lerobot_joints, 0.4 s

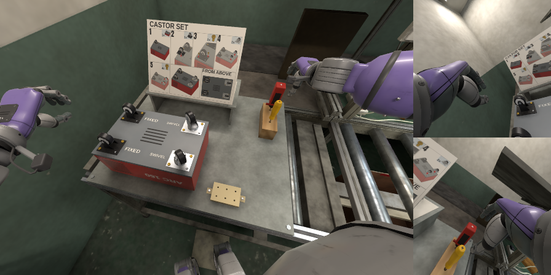R joints 81 86 -88 114 17 -53 88, 482 -462 298, 37 -18 -91, 80 -43 41, 75, tips 15 1 125, 24 92 126, 6 91 125, -10 40 66. L joints 15 70 -17 134 -3 -39 72, 475 242 360, 70 -12 -71, -70 12 -71, 17, tips 15 -31 124, 21 -63 125, 4 -63 126, -13 -64 121. Torso joints 529. Base. Head -17 53. Camera 87 -21 636, 57 -17 -80, -28 -96 0
{"right_j1.pos": 81.4, "right_j2.pos": 86.5, "right_j3.pos": -87.8, "right_j4.pos": 113.8, "right_j5.pos": 17.3, "right_j6.pos": -53.1, "right_j7.pos": 88.2, "right_grip.pos": 78, "right_thumb_x.pos": 15.1, "right_thumb_y.pos": 1.5, "right_thumb_z.pos": 124.6, "right_index_x.pos": 23.9, "right_index_y.pos": 91.8, "right_index_z.pos": 125.7, "right_middle_x.pos": 6.3, "right_middle_y.pos": 91.4, "right_middle_z.pos": 125.5, "right_ring_x.pos": -10.2, "right_ring_y.pos": 40.3, "right_ring_z.pos": 66.1, "left_j1.pos": 14.7, "left_j2.pos": 70.1, "left_j3.pos": -17.4, "left_j4.pos": 133.6, "left_j5.pos": -3.2, "left_j6.pos": -39.0, "left_j7.pos": 71.8, "left_grip.pos": 18, "left_thumb_x.pos": 14.6, "left_thumb_y.pos": -31.0, "left_thumb_z.pos": 124.2, "left_index_x.pos": 20.6, "left_index_y.pos": -63.2, "left_index_z.pos": 125.3, "left_middle_x.pos": 4.4, "left_middle_y.pos": -63.4, "left_middle_z.pos": 125.6, "left_ring_x.pos": -12.7, "left_ring_y.pos": -63.9, "left_ring_z.pos": 121.5, "t1.pos": 528.7, "forward.pos": 0.0, "left.pos": 0.0, "turn_left.pos": 0.0, "pan.pos": -16.5, "tilt.pos": 53.4}

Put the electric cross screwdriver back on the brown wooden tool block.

{"right_j1.pos": 77.1, "right_j2.pos": 91.1, "right_j3.pos": -89.9, "right_j4.pos": 126.2, "right_j5.pos": -1.0, "right_j6.pos": -61.2, "right_j7.pos": 100.7, "right_grip.pos": 79, "right_thumb_x.pos": 15.5, "right_thumb_y.pos": 1.6, "right_thumb_z.pos": 124.4, "right_index_x.pos": 23.9, "right_index_y.pos": 91.9, "right_index_z.pos": 125.6, "right_middle_x.pos": 6.3, "right_middle_y.pos": 91.3, "right_middle_z.pos": 125.6, "right_ring_x.pos": -10.2, "right_ring_y.pos": 40.3, "right_ring_z.pos": 65.9, "left_j1.pos": 14.8, "left_j2.pos": 70.1, "left_j3.pos": -17.5, "left_j4.pos": 133.7, "left_j5.pos": -3.2, "left_j6.pos": -39.1, "left_j7.pos": 71.7, "left_grip.pos": 19, "left_thumb_x.pos": 14.6, "left_thumb_y.pos": -31.0, "left_thumb_z.pos": 124.2, "left_index_x.pos": 20.6, "left_index_y.pos": -63.2, "left_index_z.pos": 125.3, "left_middle_x.pos": 4.4, "left_middle_y.pos": -63.4, "left_middle_z.pos": 125.6, "left_ring_x.pos": -12.7, "left_ring_y.pos": -64.0, "left_ring_z.pos": 121.5, "t1.pos": 528.7, "forward.pos": -0.1, "left.pos": -0.2, "turn_left.pos": 0.0, "pan.pos": -16.4, "tilt.pos": 53.4}
